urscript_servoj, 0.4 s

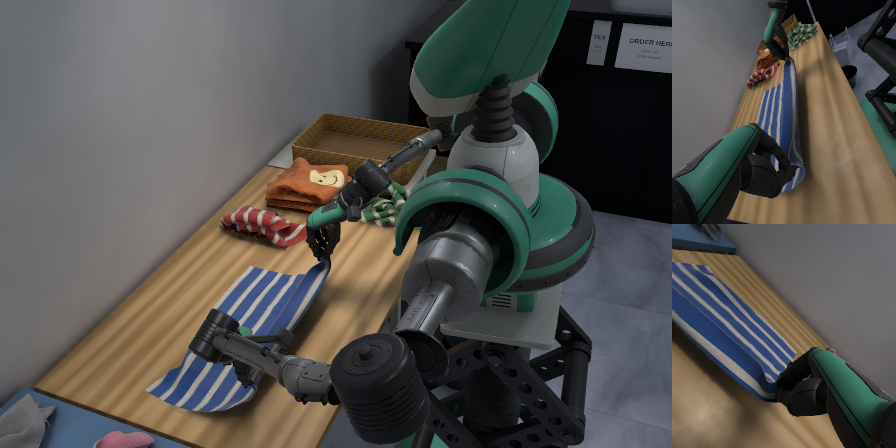R joints 52 53 -73 137 24 -83 71, 378 -94 109, 0 0 -100, 99 13 0, 0, tips 16 44 123, 22 55 126, 4 51 124, -12 47 122, -27 49 109. L joints 45 90 -60 115 115 -47 -60, 377 296 110, 0 -1 -100, -37 93 -1, 0, tips 16 -41 123, 17 -56 124, 7 -45 63, -10 -43 56, -22 -42 51. Torso joints 280. Base. Camera -93 1025 978, 31 -78 -55, -94 -35 -3
servoj([0.9014, 0.9294, -1.2717, 2.3852, 0.4251, -1.4414, 1.2419]) # right
rq_move(255) # right
set_thumb([0.016, 0.044, 0.123]) # right
set_index([0.022, 0.055, 0.126]) # right
set_middle([0.004, 0.051, 0.124]) # right
set_ring([-0.012, 0.047, 0.122]) # right
set_little([-0.027, 0.049, 0.109]) # right
servoj([0.7887, 1.5752, -1.0548, 2.0142, 2.0050, -0.8243, -1.0393]) # left
rq_move(255) # left
set_thumb([0.016, -0.041, 0.123]) # left
set_index([0.017, -0.056, 0.124]) # left
set_middle([0.007, -0.045, 0.063]) # left
set_ring([-0.010, -0.043, 0.056]) # left
set_little([-0.022, -0.042, 0.051]) # left
set_torso([0.280])
set_base([0.000, 0.000, 0.0000])

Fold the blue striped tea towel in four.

servoj([0.8953, 0.9336, -1.2753, 2.3929, 0.4172, -1.4432, 1.2466]) # right
set_thumb([0.020, 0.077, 0.105]) # right
set_index([0.019, 0.034, 0.116]) # right
set_middle([0.005, 0.044, 0.121]) # right
servoj([0.7831, 1.5821, -1.0590, 2.0208, 2.0084, -0.8160, -1.0448]) # left
set_thumb([0.019, -0.070, 0.107]) # left
set_index([0.022, -0.026, 0.107]) # left
set_middle([0.006, -0.045, 0.064]) # left
set_ring([-0.011, -0.043, 0.056]) # left
set_little([-0.021, -0.042, 0.051]) # left
set_base([0.000, 0.000, 0.0002])
